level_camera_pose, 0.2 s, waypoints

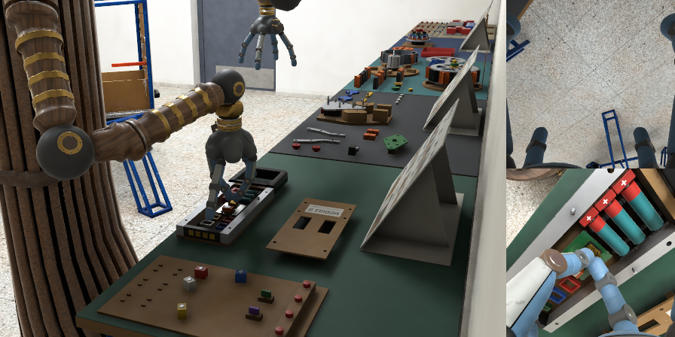R -57 576 1364, 2 100 4, 92 0 -38, 0, tips 0 -8 179, 132 0 168, 0 7 179, -131 0 169. L 52 403 2317, 0 100 0, -35 0 -94, 195, tips 0 110 179, 110 0 179, 0 -110 179, -110 0 179. Base. Camera 619, 0 35 94, 100 1 0
R486644591502600504592500462000t500500500i500500500m500500500r500500500 L513601829500600500465500406195t500500500i500500500m500500500r500500500 B500500500

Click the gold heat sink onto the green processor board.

R486645591502600504592500462000t500507497i497500502m500492496r502500501
